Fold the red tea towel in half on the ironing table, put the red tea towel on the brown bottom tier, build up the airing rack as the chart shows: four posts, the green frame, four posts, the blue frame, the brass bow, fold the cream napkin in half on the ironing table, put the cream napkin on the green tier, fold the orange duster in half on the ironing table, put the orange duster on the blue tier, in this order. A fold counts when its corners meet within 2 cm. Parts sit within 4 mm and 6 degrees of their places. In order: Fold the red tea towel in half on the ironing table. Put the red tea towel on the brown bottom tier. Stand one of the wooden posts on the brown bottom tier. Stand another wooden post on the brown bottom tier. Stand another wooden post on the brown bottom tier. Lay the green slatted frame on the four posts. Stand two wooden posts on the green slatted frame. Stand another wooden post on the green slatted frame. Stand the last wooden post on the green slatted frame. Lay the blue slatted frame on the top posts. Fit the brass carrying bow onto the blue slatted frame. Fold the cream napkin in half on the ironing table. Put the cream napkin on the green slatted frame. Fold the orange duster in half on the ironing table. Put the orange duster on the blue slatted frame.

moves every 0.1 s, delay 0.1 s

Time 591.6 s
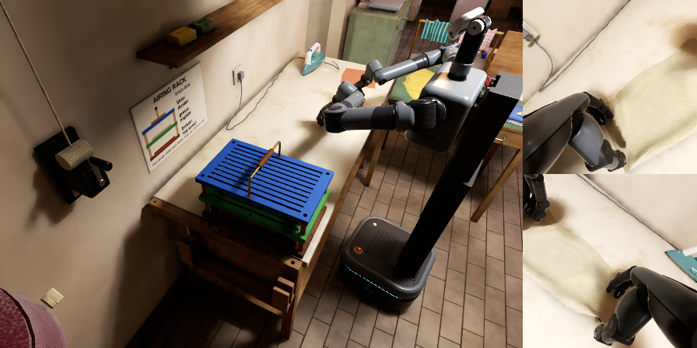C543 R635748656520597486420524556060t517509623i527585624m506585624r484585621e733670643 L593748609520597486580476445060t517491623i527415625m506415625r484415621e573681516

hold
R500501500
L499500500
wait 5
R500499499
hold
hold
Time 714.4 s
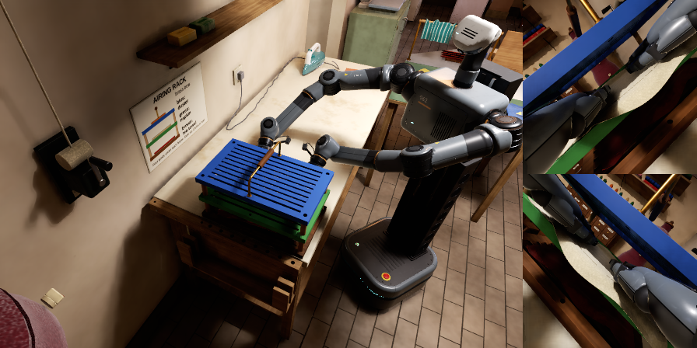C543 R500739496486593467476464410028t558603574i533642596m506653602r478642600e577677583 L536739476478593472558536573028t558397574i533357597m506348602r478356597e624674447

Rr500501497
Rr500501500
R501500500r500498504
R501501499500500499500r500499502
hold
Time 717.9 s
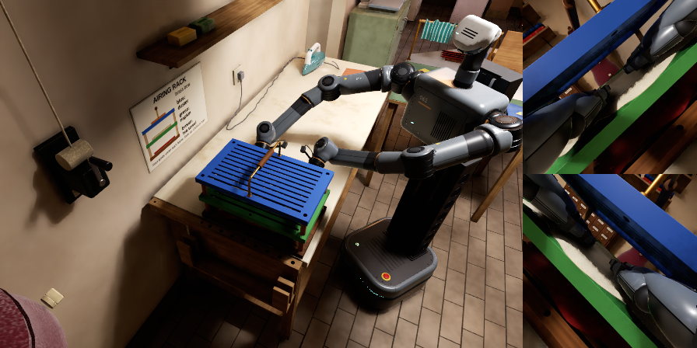C543 R496740489487593466476464410028t558603574i533643597m506652602r478644597e575679574 L534739471478593472558536573029t558397574i533357597m506347602r478356597e624674446

R498501495m500499501 L498500495
R497501495 L498500495
R497501495 L497500495
R497501494 L497501495
R497501494m500500501 L497501495
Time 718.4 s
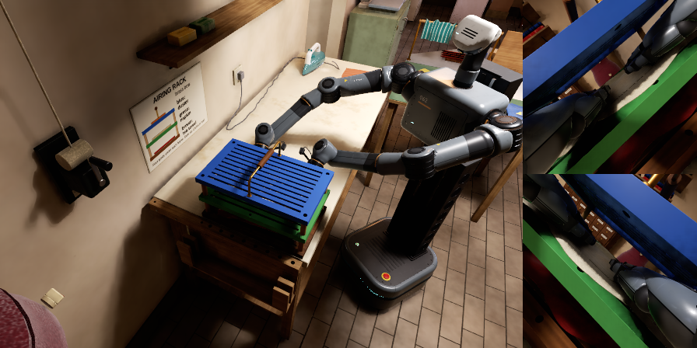C543 R495740486487593466476464410028t558603574i533643596m506653601r478644597e575679570 L532739469478593472558536573029t558397574i533357597m506347602r478356597e624674445

R497501495 L497500495
R498501495 L497500495
R498501495 L498500495
R498500496i500499501 L499500496
L499500498m500500499
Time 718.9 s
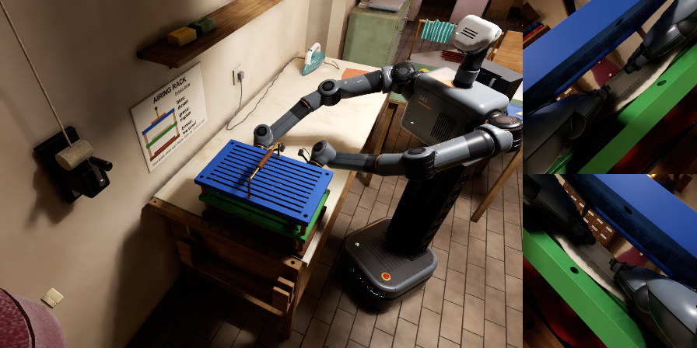C543 R494740484487593466475464410029t558603574i533643596m506653601r478644597e574680567 L531739466478593472558536573029t558397574i533357597m506347602r478356597e625674444

Rm500498501
Ri500499501
Lm500500501
Lm500500501
hold
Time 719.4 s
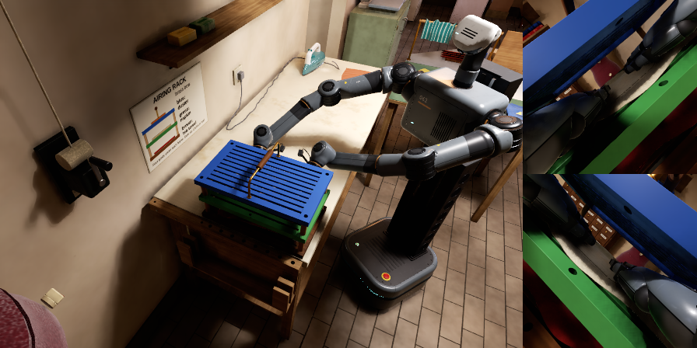C543 R494740483487593466475464410028t558603574i533643596m506652601r478644597e574680566 L531739466478593472558536573029t558397574i533357597m506347601r478356597e625674444

R500500499500500500500 L500499500499500501500
R500499499499500501500 L500499500498500502500
R500498500499500501500m500500501 L500498500498500502500
R501498501499500500500m500501500 L501498501498500501500
R502498502498500500500i500501499 L501499502
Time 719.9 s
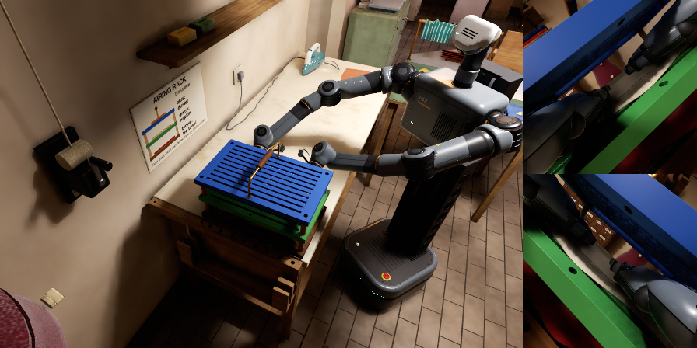C543 R493739483486592464476461411028t558603574i533642597m506652602r478644597e575681567 L531739466476592469557539572029t558397574i533357597m506347602r478356597e625674445

R502498502 L502499503499500501500
R502499503 L502499503
R502499504500500500500 L502499504
R502498505 L502499504
R502499505 L503500504
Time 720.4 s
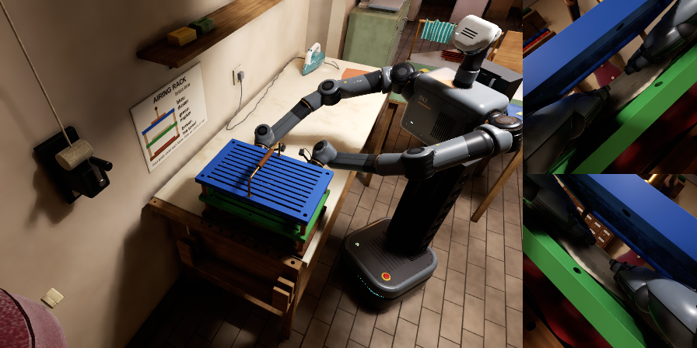C543 R494739485486591462476459412028t558603574i533643596m506653602r478644597e575681570 L532738468475591468557541572029t558397574i533357597m506347602r478356597e624674445

R503500505 L503500505
R503500505 L503500505e498498503
R503500506 L503500506e499497502
R504500507 L504500507
R504500507 L504500507
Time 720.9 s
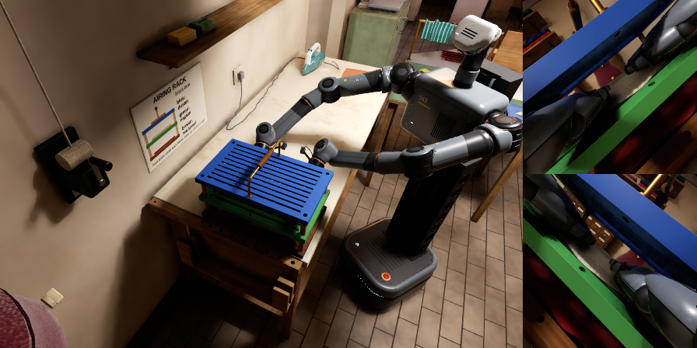C543 R496739488486591462476460412028t558603574i533643596m506653602r478644597e576681573 L533738471475591468557541572029t558397574i533357597m506347602r478356597e624674446

R504500506 L504500506
R503500505 L503500505
R502500504 L502500504
hold
hold
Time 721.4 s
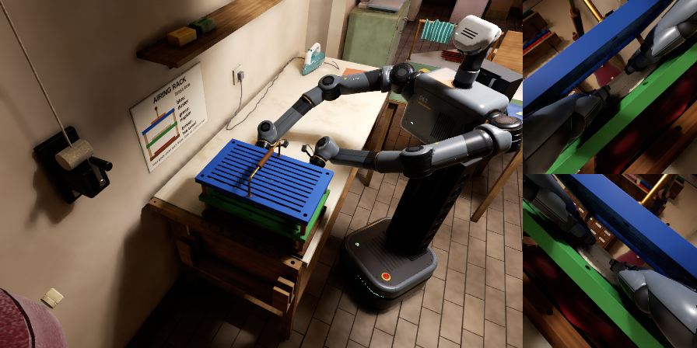C543 R498739491486591462476460412028t558603574i533643596m506653602r478644597e576680577 L535738473475591468557541572029t558397574i533357597m506347602r478356597e624674447

hold
R503498504 L502499504
R506497509 L504498510
R509496514501500499500 L506496516
R511496517 L507495519501500499500
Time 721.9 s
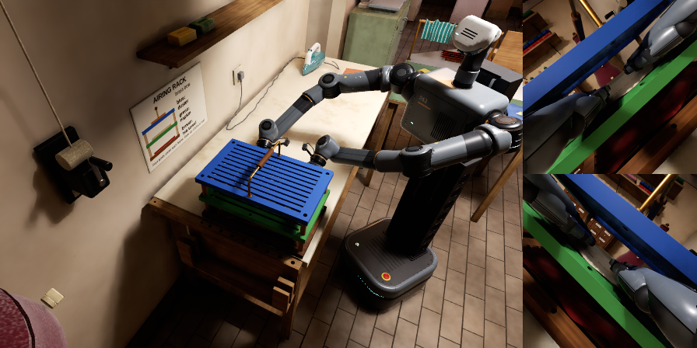C543 R499738493486592462476460412028t558603574i533643596m506653602r478644597e577679580 L536738476475591468557540572029t558397574i533357597m506347602r478356597e624674448

R511496518500500499500 L508496519
R511496518500500499500 L508497519
R511496518501499499500 L507497519e498498511
R510496519 L506497520501500499500e498497512
R510497519501499498500 L506497520
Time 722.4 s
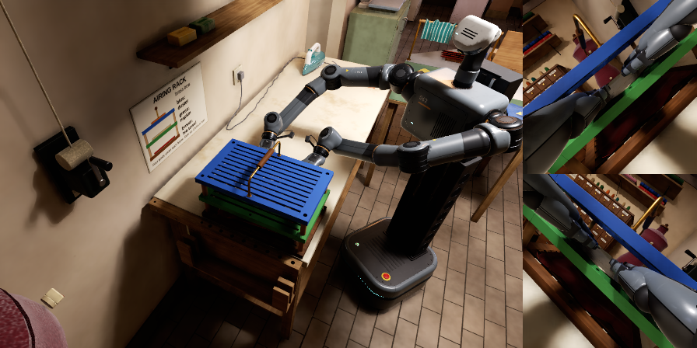C543 R506736504488592464476462411028t558603574i533643596m506653602r478644597e582674593 L541736488476592470557539572029t558397574i533357597m506347602r478356597e623674454

R510497518500498498500 L506497519
R509498517500498499500 L506498516
R507498515 L505498514
R505498511 L503498510
R503498507 L502499507
